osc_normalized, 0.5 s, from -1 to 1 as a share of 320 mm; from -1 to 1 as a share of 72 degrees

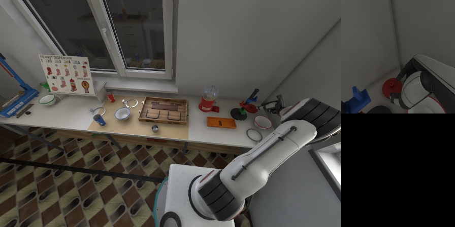R 706 -494 903, 56 36 -75, 54 -84 0, 26, tips 21 33 176, 22 99 178, 9 62 105, -14 57 94, -31 55 85. Base. Camera 16 162 1589, 61 7 -79, 11 -99 0

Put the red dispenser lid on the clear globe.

[0.157, -0.032, -0.151, 0.000, -0.003, 0.033, 0.62, 0.000, 0.000, 0.000, 0.000, 0.000, 0.000, 0.000, 0.000, 0.000, 0.000, 0.000, 0.000, 0.000, 0.000, 0.000, 0.000, 0.000, 0.000]
